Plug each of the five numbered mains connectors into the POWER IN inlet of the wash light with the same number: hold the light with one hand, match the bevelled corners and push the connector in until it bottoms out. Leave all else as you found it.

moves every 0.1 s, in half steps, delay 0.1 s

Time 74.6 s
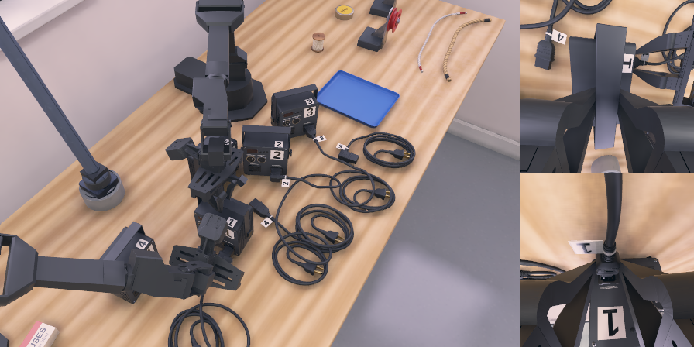C551 R481730372525573563409497540025 L480709390501598480457483411017

R494438489
hold
hold
hold
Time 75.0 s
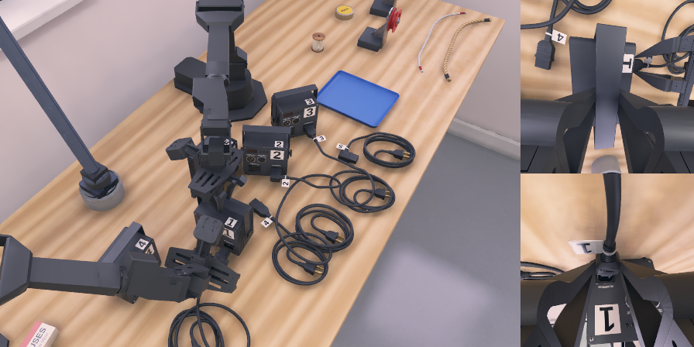C551 R479729371525573564409496540025 L480709390501598480457483411017

R513434501505498485500
R520424503506498483500
R522422502
R523424504
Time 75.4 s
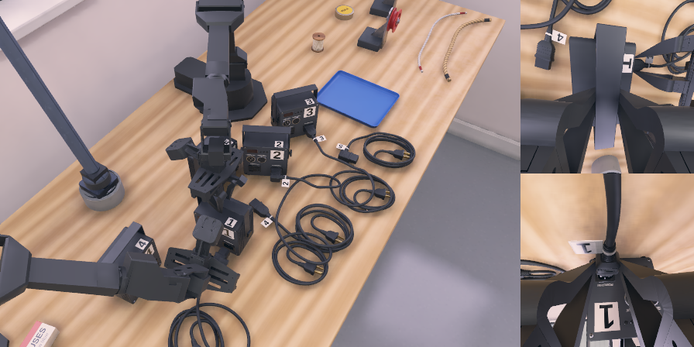C551 R479729371525572565408496540025 L480709390501598480457483411017

hold
hold
hold
R511462507501502491500
R511484511500502496500
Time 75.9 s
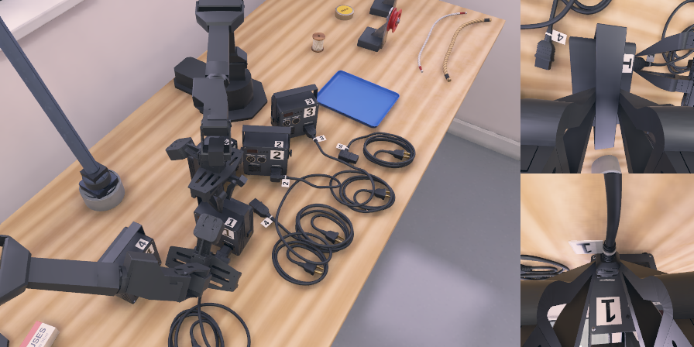C551 R480727371525572565408497540025 L480709390501598480457483411017

R512490515499502496500
R513490518
R515490518
R515486518
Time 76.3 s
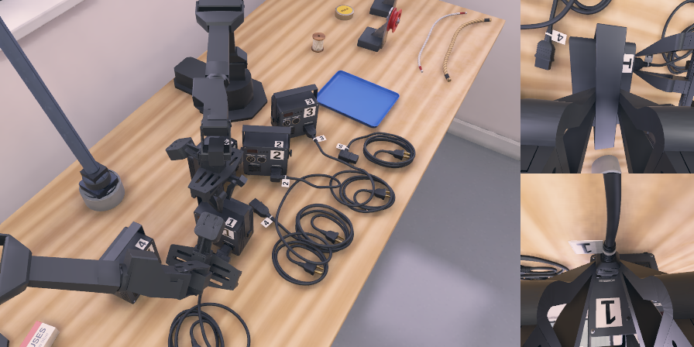C551 R480728372526572564409496541025 L480709390501598480457483412017

R518484519
R518482519
hold
hold
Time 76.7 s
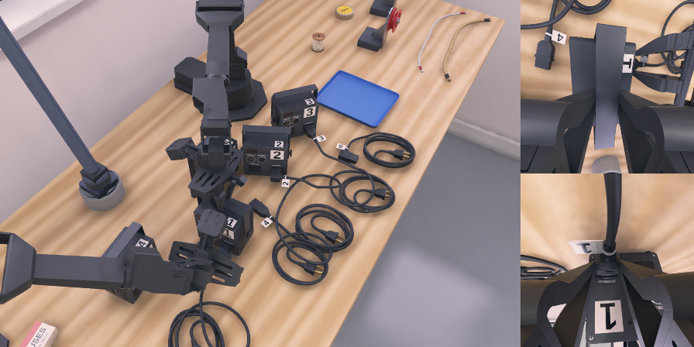C551 R481728374526573564409496541025 L480709390501598480457483412017

hold
hold
hold
hold
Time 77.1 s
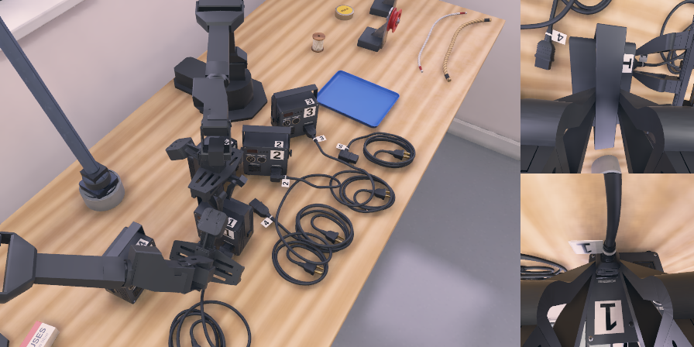C551 R481728374525573564409497540025 L480709390501598480457483411017

R509468552509498495500 L482530503506502504500
R507456587512496493500 L470572511515502507500
R505454592514496492500 L468580512518502508500
R503452587 L466582513
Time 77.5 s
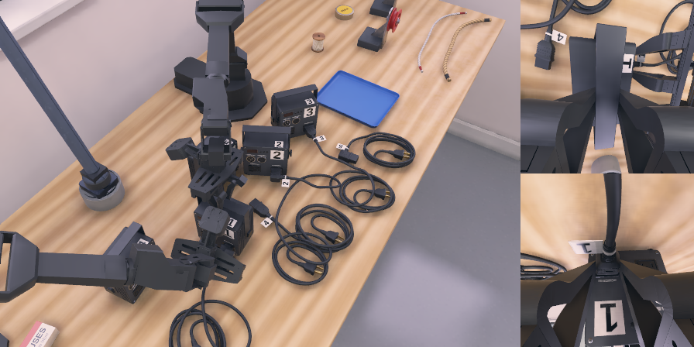C551 R482728376525573564409496541025 L480709390501598480457483411017

R506472500502500495500 L500480496494500500500
R504472500
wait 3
R504478494500500496500 L499480496
R505482490
R503484486499500496500
R504484483
R504486483
hold
hold
R504486483499502496523
